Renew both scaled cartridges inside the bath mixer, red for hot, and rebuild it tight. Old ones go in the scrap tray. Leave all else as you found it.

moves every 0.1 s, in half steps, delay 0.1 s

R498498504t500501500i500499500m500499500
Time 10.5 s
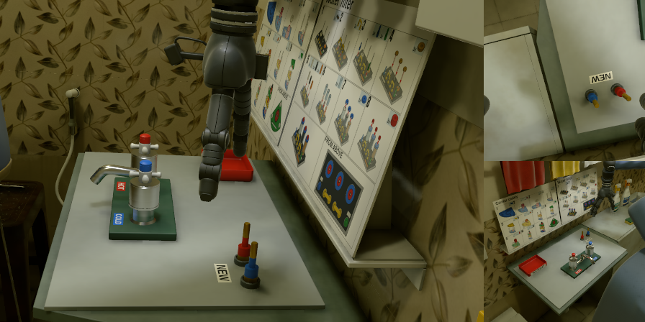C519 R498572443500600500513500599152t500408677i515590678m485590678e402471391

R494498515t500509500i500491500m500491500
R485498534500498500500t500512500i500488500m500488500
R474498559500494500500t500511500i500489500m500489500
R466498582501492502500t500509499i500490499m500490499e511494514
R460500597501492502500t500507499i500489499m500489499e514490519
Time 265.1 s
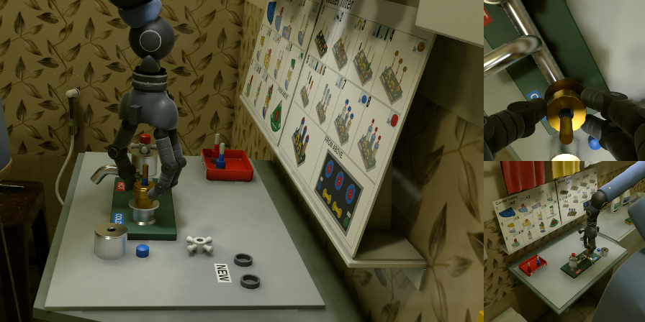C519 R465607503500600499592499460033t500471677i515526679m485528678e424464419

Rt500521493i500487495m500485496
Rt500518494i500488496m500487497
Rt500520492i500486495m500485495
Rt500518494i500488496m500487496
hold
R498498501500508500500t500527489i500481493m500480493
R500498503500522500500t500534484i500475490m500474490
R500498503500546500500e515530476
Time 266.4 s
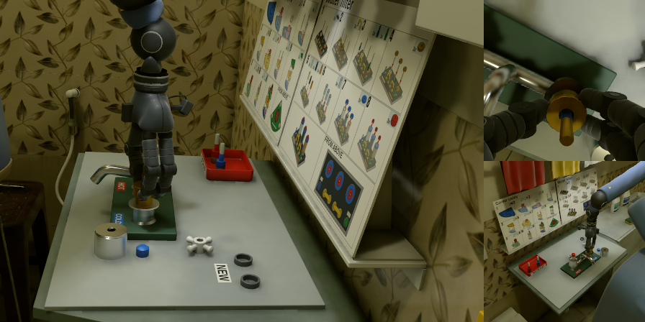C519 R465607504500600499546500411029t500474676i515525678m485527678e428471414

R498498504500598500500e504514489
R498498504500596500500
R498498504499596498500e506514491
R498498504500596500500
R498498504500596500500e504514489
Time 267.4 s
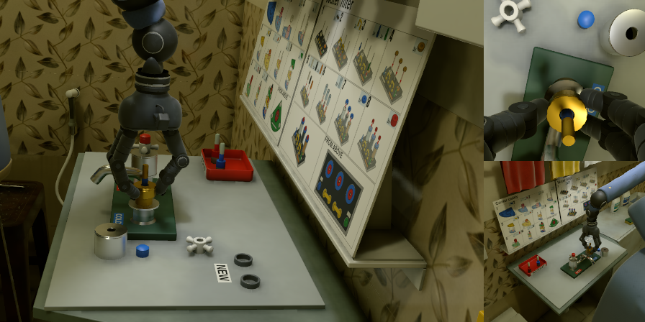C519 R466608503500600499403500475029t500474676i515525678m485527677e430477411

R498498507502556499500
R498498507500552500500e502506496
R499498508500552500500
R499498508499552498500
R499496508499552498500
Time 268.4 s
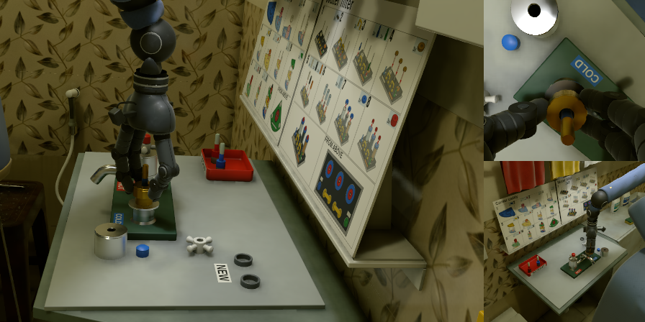C519 R465608502500600500429500571029t500474676i515525678m485526677e432481408

R500496507500552500500
R500496507499552498500e502504496
R500496507499554498500
R500496507499554498500
R500496507500554500500e500506493
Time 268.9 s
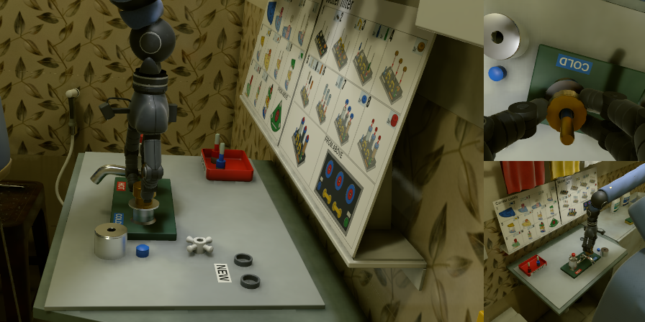C519 R465608502500600499470501595029t500474676i515524678m485526677e432482407

R500496507500554500500
R500496507499554498500
R499496506499552498500e501506494
R499496506499544498500
R500498503500492500500
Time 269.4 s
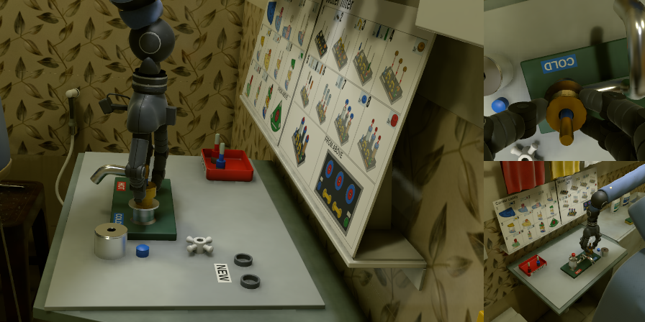C519 R464608502500600499517501599029t500473676i515524677m485526677e433483407

hold
hold
R500498503
hold
R500498503500500500500
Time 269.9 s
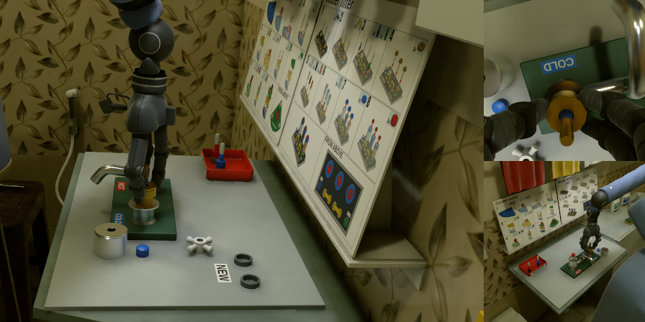C519 R464608502500600500515500599029t500474676i515524677m485526677e433484406

R501498504500508500500
R504498505499516498500
R504498505499522498500
R504498505500524500500
R502498503500526500500
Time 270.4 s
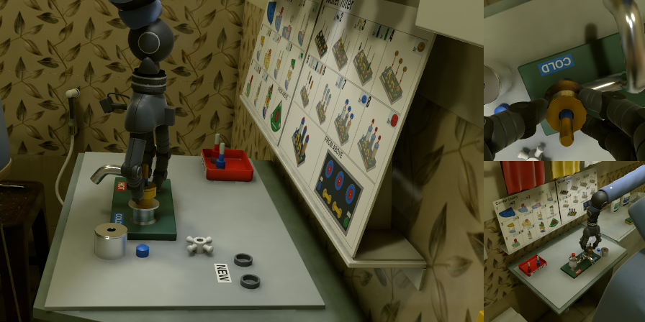C519 R464608502500600499525501597029t500473676i515523677m485527677e433484406

R502498503499526498500e498500497
R502498503499522498500
R502498503500516500500
R502498503500514500500
R502498503500514500500
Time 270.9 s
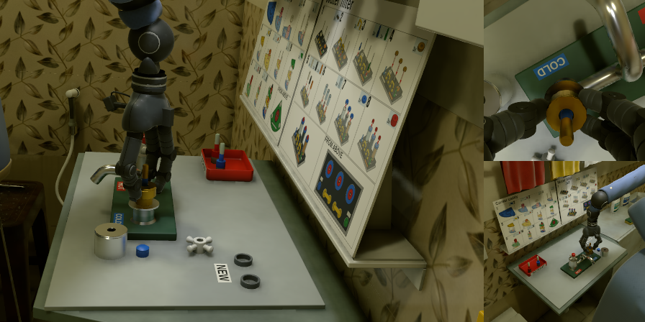C519 R464608503500600500540501591029t500473676i515524677m485527677e433484406

R501498504499514498500
R501498504499512498500
hold
R502498503500508500500
hold
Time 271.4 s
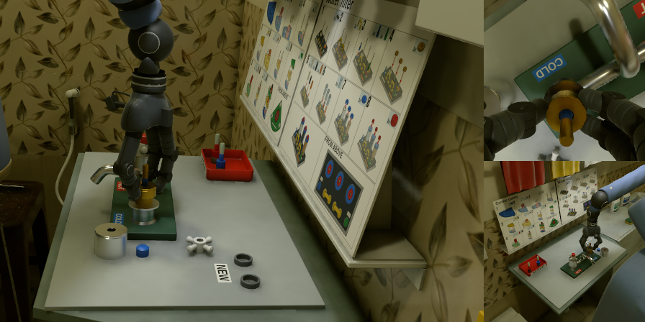C519 R464608503500600499546501589029t500473676i515523677m485527677e433484406

hold
R498498501500500500500
hold
R500498503
hold
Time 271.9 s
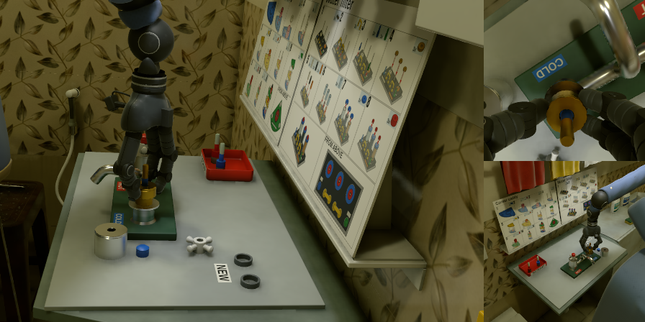C519 R464608503500600500545500589029t500473676i515524677m485527677e433485406

R498498501500500500500
hold
hold
hold
Rt500525490i500481493m500480494
R500498503499508498500t500508498i500494499m500494499
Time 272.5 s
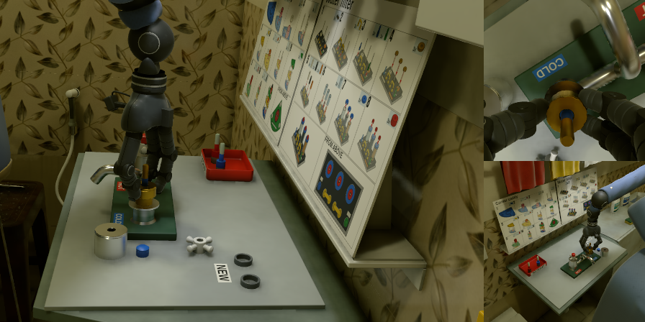C519 R464608503500600500544500590029t500473676i515524677m485527677e433485405

R502496503499510498500t500499500i500501500m500501500
R502498503500508500500t500498500i500502500m500502500
R502498503t500497500i500503500m500503500
Ri500503500m500503500
Rt500498500
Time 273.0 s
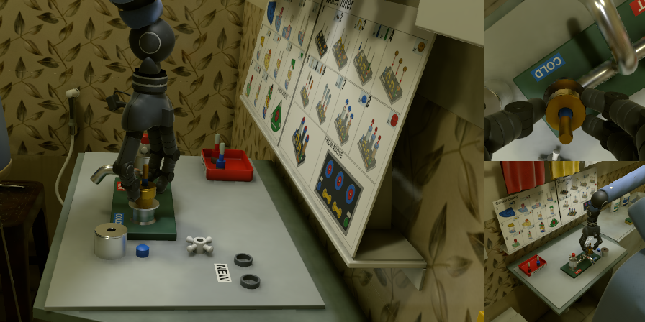C519 R465608503500600500548500588037t500469677i515527678m485530678e433485405

Rt500499499i500502499m500500499
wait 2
Ri500502500
Rt500500501i500502501m500501501
R498494501t500499501i500502501m500502501
R498478501
R497460502500498500500t500494500i500506500m500506500
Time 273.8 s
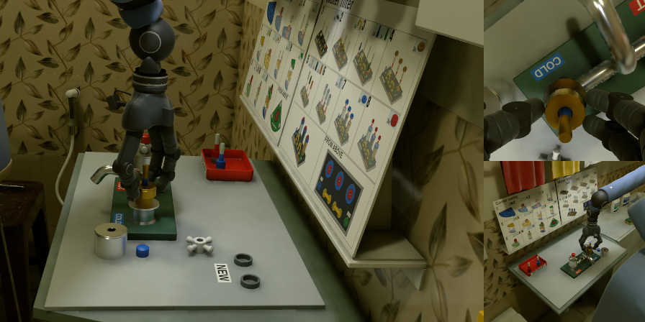C519 R465607503500600500548500588041t500467676i515531678m485531678e433485406

R497442500499492498500t500490500i500510500m500509500
R496432495499484498500t500491500i500509500m500509500e461464491
R492432483500476500500e452466483
R487440470498474501500e449478468
R483462453498474501500e451496457
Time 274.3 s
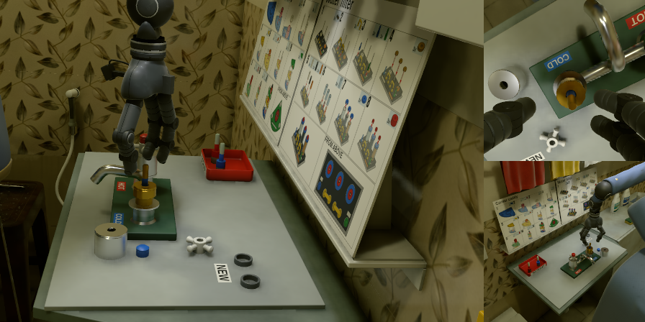C519 R464592500501600500536500593060t500458676i515540678m485540678e424477403

R479486441498472501500e449508445
R474514432500468500500e453524437
R474538427500466500500e458536434
R477558435498464501500
R480570450498466501500
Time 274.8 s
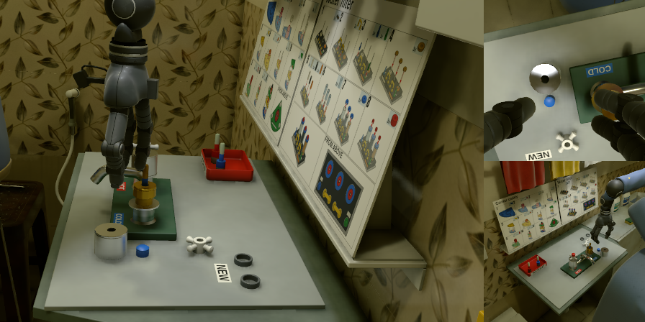C519 R458594482501600500508500600060t500458676i515541678m485541678e411480389

R486568468498470501500
R491558482500476500500e507536482
R495538494499484498500e508522491
R496520501499490498500e506514495
R497508502
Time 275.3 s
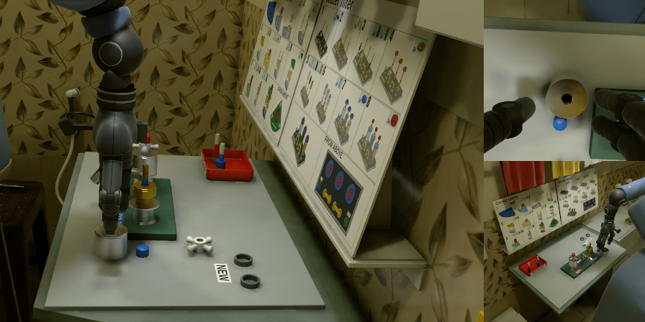C519 R456609475500600500485500599060t500458676i515541678m485541678e412490382

hold
hold
R500498503
R500508503
R498520504
R498530504
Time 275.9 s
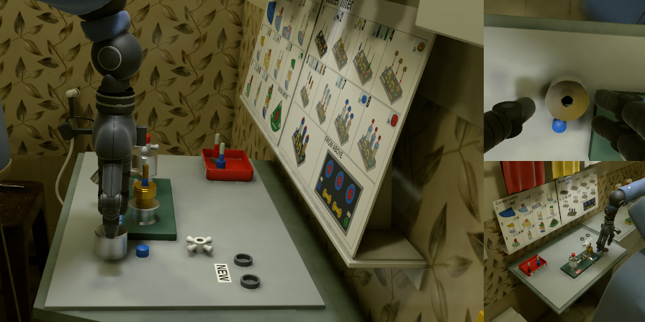C519 R456611475500600500484500599060t500458676i515541678m485541678e413491382

R500532503t500504500i500496500m500496500
R498526501t500505500m500495500
R498516501t500501500i500500501m500500501
R498506501t500504500i500497500m500497500
Rt500501500i500498500
